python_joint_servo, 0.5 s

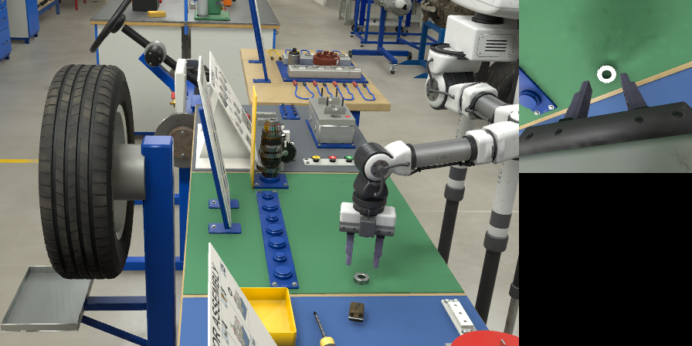R joints -103 91 96 96 89 84 109, 546 434 53, 0 0 -100, -98 21 0, 46. Torso joints 684. Base. Camera 883 1626 748, -8 -92 -38, -100 8 4
arm.servo_j([-1.794, 1.589, 1.678, 1.679, 1.559, 1.461, 1.901])
arm.gripper.move(0.046)
torso.move(0.684)
base.move(0.000, 0.000, 0.000)

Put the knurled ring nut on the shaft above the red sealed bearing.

arm.servo_j([-1.788, 1.544, 1.730, 1.660, 1.607, 1.412, 1.909])
